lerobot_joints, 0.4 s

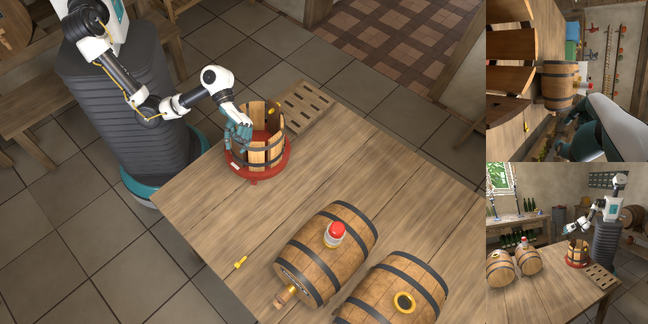R joints 26 22 98 -32 -89 -6, 471 -514 1024, -25 -72 -65, 92 -39 7, 18, tips 15 24 124, 15 70 126, 6 44 74, -10 40 66, -21 39 60. Torso joints 355. Base. Camera 522 -1109 1909, -3 52 -85, 100 -3 -5
{"j1.pos": 26.0, "j2.pos": 22.5, "j3.pos": 97.9, "j4.pos": -31.8, "j5.pos": -89.4, "j6.pos": -6.0, "grip.pos": 18, "thumb_x.pos": 14.9, "thumb_y.pos": 24.2, "thumb_z.pos": 124.4, "index_x.pos": 15.0, "index_y.pos": 70.1, "index_z.pos": 125.9, "middle_x.pos": 6.4, "middle_y.pos": 43.5, "middle_z.pos": 74.2, "ring_x.pos": -10.0, "ring_y.pos": 40.3, "ring_z.pos": 66.2, "little_x.pos": -21.1, "little_y.pos": 39.2, "little_z.pos": 59.5, "t1.pos": 354.8, "forward.pos": 0.0, "left.pos": 0.0, "turn_left.pos": 0.0}

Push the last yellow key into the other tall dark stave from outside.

{"j1.pos": 26.0, "j2.pos": 22.4, "j3.pos": 97.9, "j4.pos": -31.8, "j5.pos": -89.4, "j6.pos": -6.0, "grip.pos": 18, "thumb_x.pos": 14.8, "thumb_y.pos": 23.5, "thumb_z.pos": 124.4, "index_x.pos": 14.9, "index_y.pos": 69.8, "index_z.pos": 125.9, "middle_x.pos": 6.3, "middle_y.pos": 43.0, "middle_z.pos": 74.0, "ring_x.pos": -10.1, "ring_y.pos": 40.4, "ring_z.pos": 65.9, "little_x.pos": -20.7, "little_y.pos": 39.2, "little_z.pos": 59.6, "t1.pos": 354.8, "forward.pos": -48.2, "left.pos": -68.5, "turn_left.pos": 3.8}
